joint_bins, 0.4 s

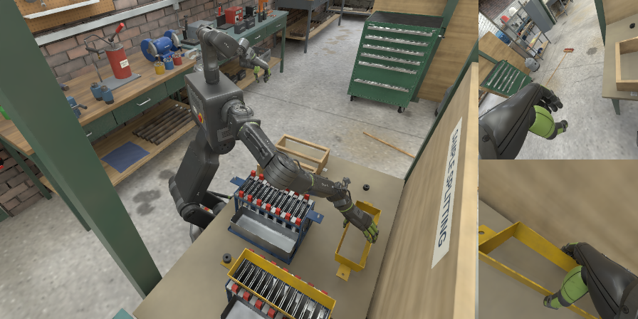R joints 82 96 -120 92 30 -39 99, 332 -671 74, 8 -7 -99, 52 -85 10, 96, tips 13 -3 124, 22 111 121, 4 104 125, -12 109 121, -28 100 105. L joints 70 69 -46 131 77 -85 39, 401 231 339, 0 0 -100, -94 34 0, 26, tips 15 -26 124, 21 -67 125, 4 -67 125, -13 -68 121, -27 -70 109. Torso joints 455. Base. Camera -334 -1020 1024, 31 68 -67, 89 -45 -5

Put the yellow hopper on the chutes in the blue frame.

129 129 132 133 131 122 123 213 129 127 128 128 128 128 128 127 127 128 127 128 128 126 129 128 129 128 128 128 128 128 71 128 128 128 128 128 128 128 128 128 128 128 128 128 128 128 128 128 128 128
